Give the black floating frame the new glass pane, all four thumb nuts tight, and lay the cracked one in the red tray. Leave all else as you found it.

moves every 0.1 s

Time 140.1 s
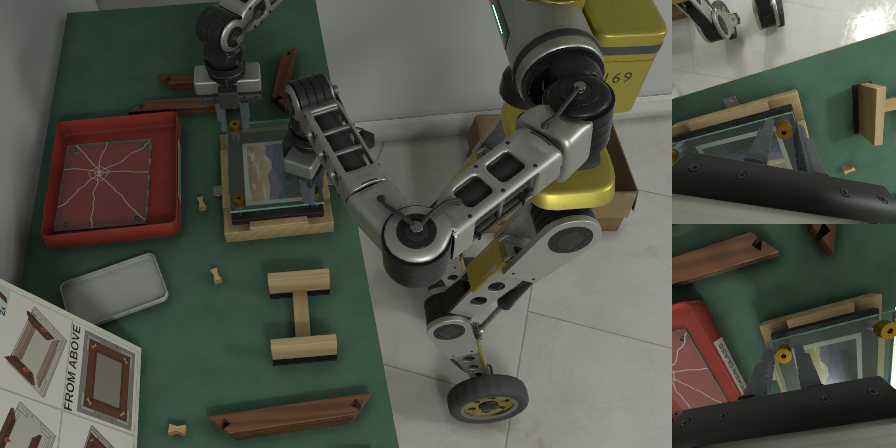C553 R454728481500600500598500520028e502663534 L491728441500600500474500404028e525678378

R500500500500439500500 L500500500500440500500
R500500500500439500500 L500500500500439500500
R500501500500439500500 L500500500500439500500
R499500500500439500500 L500500500500439500500
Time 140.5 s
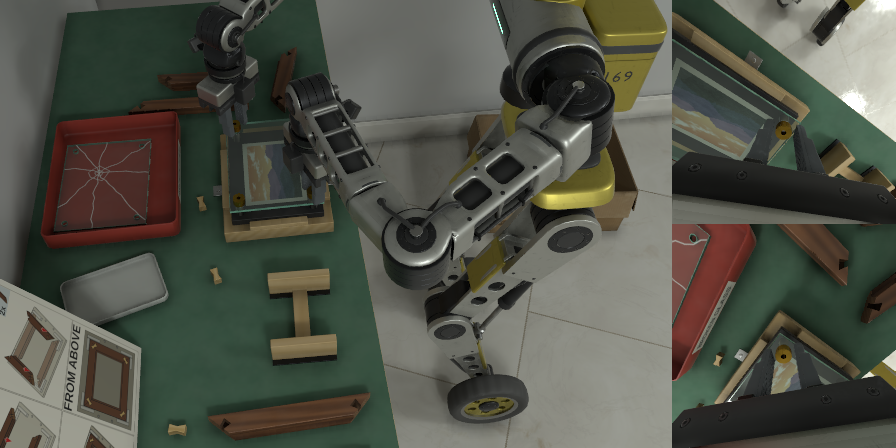C553 R454728481500600500545500589028e502663535 L491728441500600500558500419028e526680378

R500500500500440500500 L500500500500439500500e500502500
R500500499500440500500 L500500500500440500500
R500500499500443500472 L500500500500444500472
R500500500500464500500 L500500500500464500500
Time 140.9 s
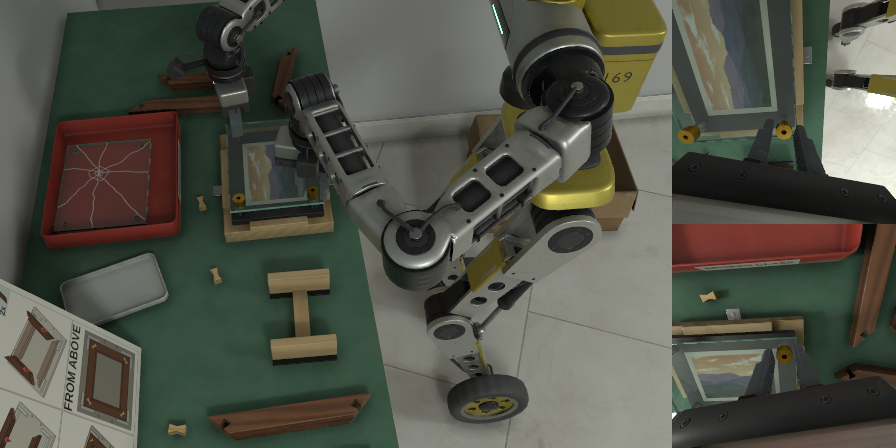C553 R454728481500600500461500592019e502664535 L491728441500600499600500492020e526682378

R500500500500486500500 L500500500500486500500
hold
R500500500500504500500 L500500500500504500500
R500500500500525500500 L500500500500525500500
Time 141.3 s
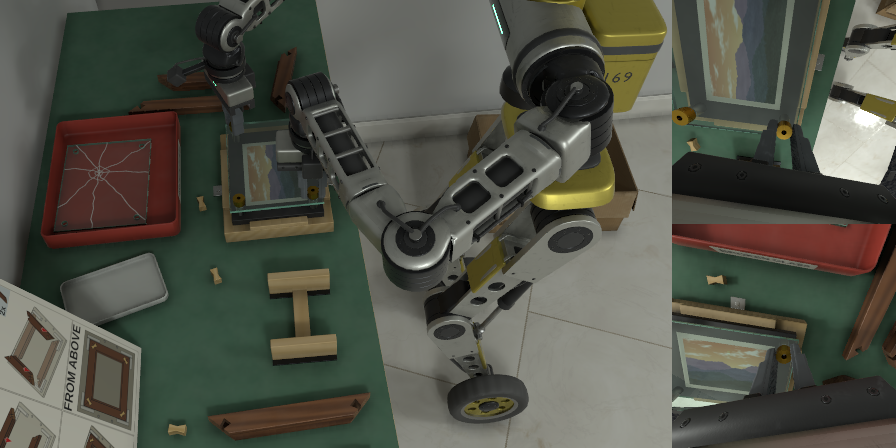C553 R454728481500600500452500588019e502665535 L491728441500600499600500502019e526682379

R500500500500548500500 L500500500500548500500
R500500500500559500500 L500500500500559500500
R500500500500560500500 L500500500500560500500
R500500500500560500500e500494498 L500500500500560500500
